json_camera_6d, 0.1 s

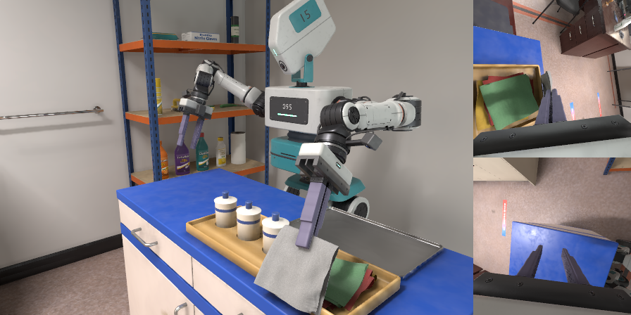R -194 -52 1340, -26 97 2, 73 18 65, 50. L 121 148 602, -33 88 -34, -62 -47 -63, 3. Base. Camera 404, -1 -97 -24
{"right": {"position": [-0.194, -0.052, 1.340], "rotation": [-0.628, -0.179, 0.757, 0.735, 0.184, 0.653], "gripper": 0.050}, "left": {"position": [0.121, 0.148, 0.602], "rotation": [0.712, -0.003, -0.702, -0.619, -0.474, -0.626], "gripper": 0.003}, "base": [0.000, 0.000, 0.000]}

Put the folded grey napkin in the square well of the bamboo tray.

{"right": {"position": [-0.195, -0.052, 1.340], "rotation": [-0.628, -0.180, 0.757, 0.735, 0.185, 0.653], "gripper": 0.050}, "left": {"position": [0.132, 0.150, 0.613], "rotation": [0.714, 0.002, -0.701, -0.614, -0.479, -0.627], "gripper": 0.000}, "base": [0.000, 0.000, 0.000]}
